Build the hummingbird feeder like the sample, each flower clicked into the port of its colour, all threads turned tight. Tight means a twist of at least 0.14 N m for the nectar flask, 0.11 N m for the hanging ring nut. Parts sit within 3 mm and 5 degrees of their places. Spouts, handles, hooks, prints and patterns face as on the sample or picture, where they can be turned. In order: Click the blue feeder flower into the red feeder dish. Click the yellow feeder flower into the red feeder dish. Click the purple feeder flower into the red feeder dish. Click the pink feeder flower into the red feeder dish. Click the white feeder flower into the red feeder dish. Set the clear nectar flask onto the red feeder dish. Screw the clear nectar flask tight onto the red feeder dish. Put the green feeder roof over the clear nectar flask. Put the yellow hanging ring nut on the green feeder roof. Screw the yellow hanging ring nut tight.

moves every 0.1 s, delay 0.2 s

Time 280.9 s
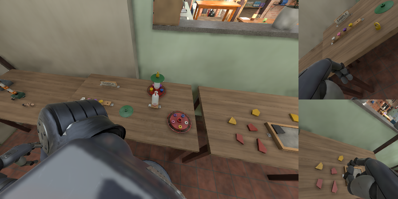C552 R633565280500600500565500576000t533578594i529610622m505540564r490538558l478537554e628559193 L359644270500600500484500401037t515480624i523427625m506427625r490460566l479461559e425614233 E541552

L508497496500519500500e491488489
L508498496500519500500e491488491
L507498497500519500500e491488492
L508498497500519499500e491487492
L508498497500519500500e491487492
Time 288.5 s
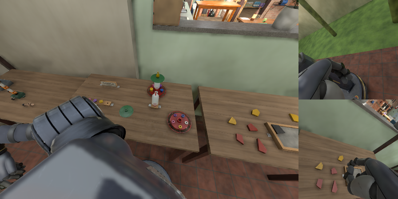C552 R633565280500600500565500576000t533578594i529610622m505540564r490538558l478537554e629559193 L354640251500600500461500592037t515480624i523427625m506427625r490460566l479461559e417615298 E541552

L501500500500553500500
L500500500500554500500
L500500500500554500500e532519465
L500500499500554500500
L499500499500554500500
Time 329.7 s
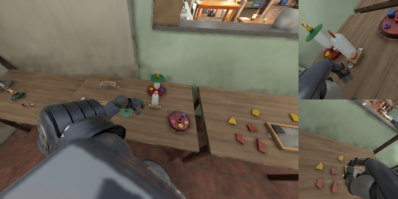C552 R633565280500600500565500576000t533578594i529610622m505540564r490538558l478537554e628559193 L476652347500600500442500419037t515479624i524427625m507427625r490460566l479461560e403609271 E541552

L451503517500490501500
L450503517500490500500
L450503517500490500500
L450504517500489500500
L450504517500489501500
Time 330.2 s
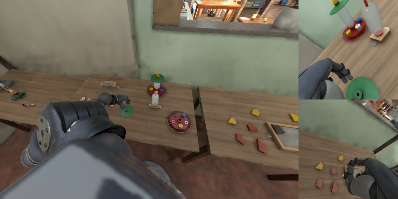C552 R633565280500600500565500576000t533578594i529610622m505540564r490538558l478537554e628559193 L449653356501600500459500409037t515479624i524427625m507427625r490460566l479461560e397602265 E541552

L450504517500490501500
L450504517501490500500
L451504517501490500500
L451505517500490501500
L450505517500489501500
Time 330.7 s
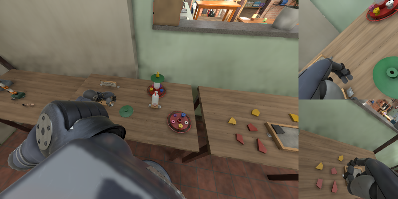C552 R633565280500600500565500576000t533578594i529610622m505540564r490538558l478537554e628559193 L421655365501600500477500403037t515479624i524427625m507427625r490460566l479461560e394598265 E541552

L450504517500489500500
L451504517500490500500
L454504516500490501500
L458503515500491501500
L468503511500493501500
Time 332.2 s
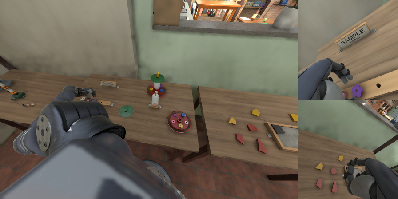C552 R633565280500600500565500576000t533578594i529610622m505540564r490538558l478537554e628559194 L382660378500600500505500400037t515479624i524427625m507427625r490460566l479461560e392596276 E541552

L500516500t500495500i500505500m500505500
L500509500t500496500i500505500m500505500
Lt500496500i500505500m500505500
Lt501500500i500501500m499500500
Lt501491498i500503499m499503499r500500499l500500499
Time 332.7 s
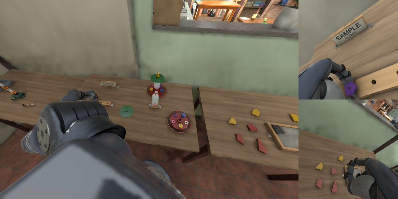C552 R633565280500600500565500576000t533578594i529610622m505540564r490538558l478537554e628559193 L382667378501600500505500400026t515474625i524434626m507433625r490460566l479461560e394599278 E541552

Lt502483495i499507498m499506497r500500497l500500497
Lt502478493i498510497m500509496l501500497
Li498511497r500500497
L500497500i498512497m500510497r500500497l501499498
L500494500i499512496l500500498
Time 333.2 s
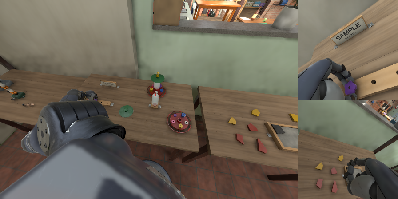C552 R633565280500600500565500576000t533578594i529610622m505540564r490538558l478537554e628559193 L382667378501600500505500400022t515471624i523434626m506434625r490460563l479461557e394599278 E541552

L500489500r500500497l500500498
L502485500l500500498
L513483498500503501500r500499497l500499498
L526484495500506500500
L540488491500508500500r500499498l500499498
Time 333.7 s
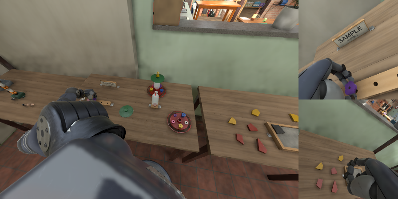C552 R633565280500600500565500576000t533578594i529610622m505540564r490538558l478537554e629559193 L385661378500600500504500400022t515472624i524435625m506435625r490460559l479460553e393597276 E541552

L548492488499510500500
L552494487500511500500
L552494485500511499500r500499499l500499499
L551495483500511499500
L550494482499511500500
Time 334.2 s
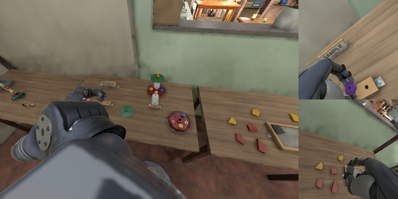C552 R633565280500600500565500576000t533578594i529610622m505540564r490538558l478537554e628559193 L407656373500600500488500401022t515472624i524435625m506435625r490459557l478459551e393597271 E541552

L550494481499511500500
L550494481500511499500
L550495481500511499500
L550495480500510499500
L550495480500510500500
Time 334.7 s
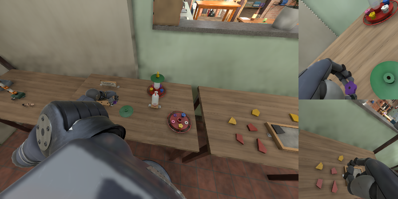C552 R633565280500600500565500576000t533578594i529610622m505540564r490538558l478537554e628559193 L434653363500600500468500405022t515472624i524435625m506435625r490458556l478458551e395600267 E541552

L550495480500511500500
L550495480499511500500
L550496481499511499500
L550497482500511499500
L551497483500511500500
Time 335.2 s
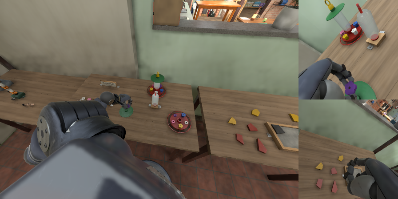C552 R633565280500600500565500576000t533578594i529610622m505540564r490538558l478537554e628559193 L464650352500600500448500415022t515472624i524435625m506435625r490458556l478458551e399605270 E541552

L552497484500511500500
L552498485500511499500
L552500487500511499500
L552501488500511500500
L553501491499511500500
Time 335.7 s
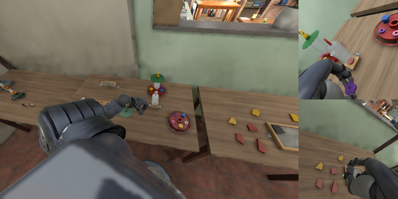C552 R633565280500600500565500576000t533578594i529610622m505540564r490538558l478537554e628559193 L489649344500600500433500426022t515472624i524435625m506435625r490458556l478458551e407612279 E541552

L553502493499511499500
L553503496500511499500
L553504498500510500500
L554505501500510500500t501480494r499499499
L553507504500511499500
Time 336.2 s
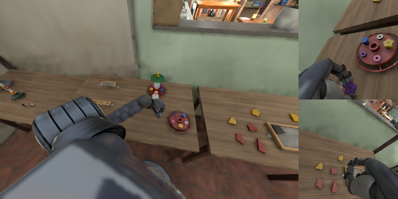C552 R633565280500600500565500576000t533578594i529610622m505540564r490538558l478537554e628559193 L521651341499600500418499442022t515472624i524435625m506435625r490458556l478458551e431623295 E541552

L550507507500510499500
L544507508500509499500
L533505507500507499500
L521504505500505499500
L510502502
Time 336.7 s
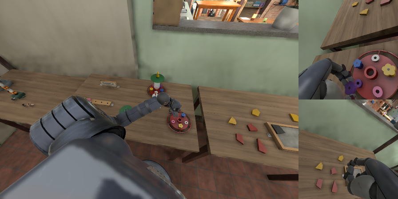C552 R633565280500600500565500576000t533578594i529610622m505540564r490538558l478537554e628559193 L546655344499600500410499457022t514472624i524435625m506435625r489457556l478458551e452625305 E541552

L502500501
hold
hold
hold
hold
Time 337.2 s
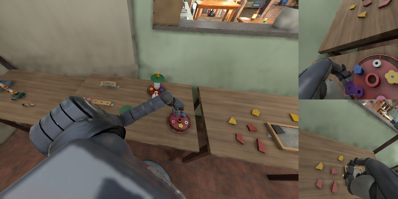C552 R633565280500600500565500576000t533578594i529610622m505540564r490538558l478537554e628559193 L548655345500600500409500459022t514472624i524435625m506435625r489457556l478458551e454625306 E541552

L500507500
L500514500
L500515500
L500512500
L501510500
L500508500
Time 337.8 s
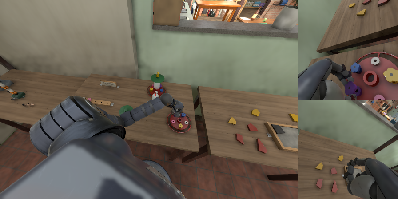C552 R633565280500600500565500576000t533578594i529610622m505540564r490538558l478537554e628559193 L548660345500600500409500459022t514472624i524435625m506435625r489457556l478458551e454625305 E541552

L500504500
hold
hold
L500501500t503475492i497514496m500512495
L500502500t505465485i496520493m500517492
L500506499t505463484
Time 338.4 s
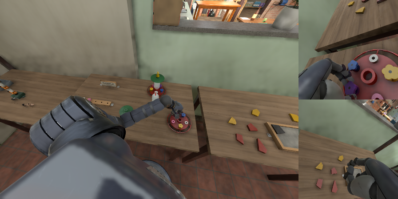C552 R633565280500600500565500576000t533578594i529610622m505540564r490538558l478537554e628559193 L548663345500600500409500459022t514472624i524435625m506435625r489457556l478458551e454625304 E541552

L500510499t505462483i497521492m499518492
L499510499t506462483
hold
hold
L499504500t504470489i499515495m499513495
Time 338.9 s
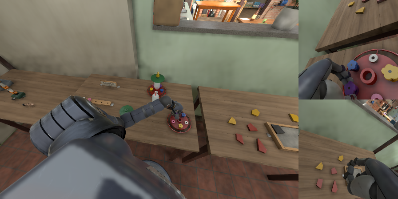C552 R633565280500600500565500576000t533578594i529610622m505540564r490538558l478537554e629559194 L549664346501600501409501459021t514472624i522436625m507436624r489457556l478458551e454626305 E541552

L499500500t501489498i500505499m500505499
L500499500t500501500i500499500m500499500
Lt500502500i499498500m500498500
Lt500503500i499497500m500497500
Lt500503500i499496500m500496500
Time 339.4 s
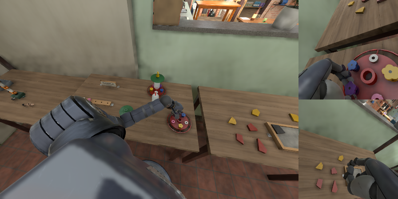C552 R633565280500600500565500576000t533578594i529610622m505540564r490538558l478537554e628559193 L548663345500600500409500459025t514474625i523434625m507434625r489457556l478458551e454625304 E541552

L500499500t500505500i500495500m500494500r500502504l501502504
L500497500t501503500i501497500m500497500r500501504l500501503
L500490500r500502507l501502505
L497483499t501501500i501499500m500499500l500501503
L486480497500497500500r500500504l500500503
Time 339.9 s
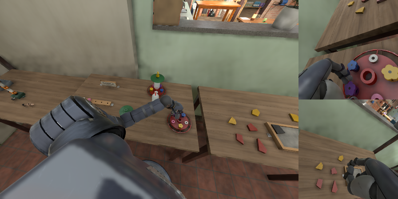C552 R633565280500600500565500576000t533578594i529610622m505540564r490538558l478537554e628559193 L548663345500600500409500459035t514479625i523428625m507428625r490459559l478459554e454625305 E541552

L471482495500494500500r500500502l500500502
L458487493500492500500r500500502
L450492492500491501500l501500501e458499480
L446495494500491501500r500500501l501500501
L446497497500490500500l501500501
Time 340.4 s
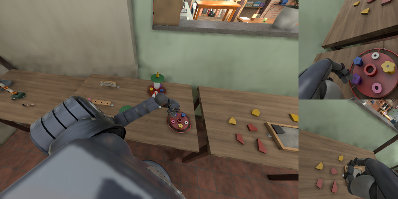C552 R633565280500600500565500576000t533578594i529610622m505540564r490538558l478537554e628559193 L535654342501600500413501451037t515479625i524428625m507427625r490460565l478461558e439625300 E541552

L446498500500490500500
L446498502500490501500
L446499504500490501500
L446500506500491500500
L447500509499491500500e466478476
